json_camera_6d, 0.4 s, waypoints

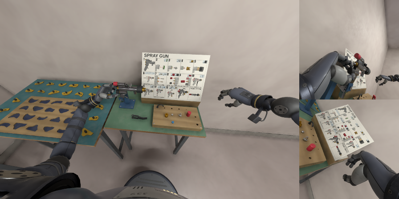R 419 10 560, 4 31 95, -51 -81 28, 30, tips 15 24 125, 24 69 126, 6 69 125, -10 40 66, -22 39 59. L -193 -47 588, 100 6 -6, -7 99 -8, 18, tips 17 -29 124, 25 -62 125, 6 -62 125, -10 -41 58, -22 -41 53. Base. Camera 1394, 0 -67 -74
{"right": {"position": [0.419, 0.010, 0.560], "rotation": [-0.858, 0.499, -0.125, -0.513, -0.810, 0.284], "gripper": 0.030, "thumb": [0.015, 0.024, 0.125], "index": [0.024, 0.069, 0.126], "middle": [0.006, 0.069, 0.125], "ring": [-0.010, 0.040, 0.066], "little": [-0.022, 0.039, 0.059]}, "left": {"position": [-0.193, -0.047, 0.588], "rotation": [-0.051, -0.085, -0.995, -0.067, 0.994, -0.082], "gripper": 0.018, "thumb": [0.017, -0.029, 0.124], "index": [0.025, -0.062, 0.125], "middle": [0.006, -0.062, 0.125], "ring": [-0.010, -0.041, 0.058], "little": [-0.022, -0.041, 0.053]}, "base": [0.000, 0.000, 0.000]}

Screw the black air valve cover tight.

{"right": {"position": [0.419, 0.010, 0.560], "rotation": [-0.858, 0.499, -0.125, -0.513, -0.810, 0.284], "gripper": 0.030, "thumb": [0.015, 0.024, 0.125], "index": [0.023, 0.070, 0.126], "middle": [0.006, 0.069, 0.125], "ring": [-0.010, 0.040, 0.066], "little": [-0.021, 0.039, 0.060]}, "left": {"position": [-0.193, -0.047, 0.588], "rotation": [-0.051, -0.094, -0.994, -0.066, 0.994, -0.090], "gripper": 0.028, "thumb": [0.016, -0.025, 0.124], "index": [0.024, -0.068, 0.125], "middle": [0.006, -0.067, 0.125], "ring": [-0.010, -0.041, 0.061], "little": [-0.021, -0.039, 0.056]}, "base": [0.000, 0.000, 0.000]}
